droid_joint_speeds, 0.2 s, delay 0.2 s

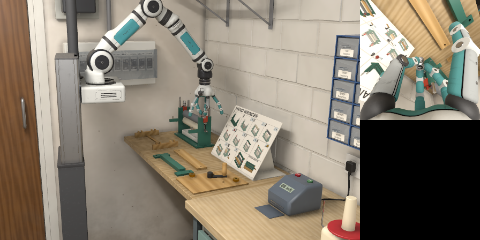R joints -4 38 102 -1 40 -90, 597 36 1086, -1 -1 -100, -9 100 -1, 15, tips 0 -14 147, 89 -29 145, 9 13 146, -10 13 147, -89 -29 145. Torso joints 906. Base. Camera -76 -2045 1598, 24 94 -25, 97 -25 1

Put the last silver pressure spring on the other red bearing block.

[-0.35, 0.15, -0.46, -0.01, 0.32, 0.29, 1.00, 0.000, 0.000, 0.000, 0.000, 0.000, 0.000, 0.000, 0.000, 0.000, 0.000, 0.000, 0.000, 0.000, 0.000, 0.000, 0.000, 0.000, 0.000, 0.00]
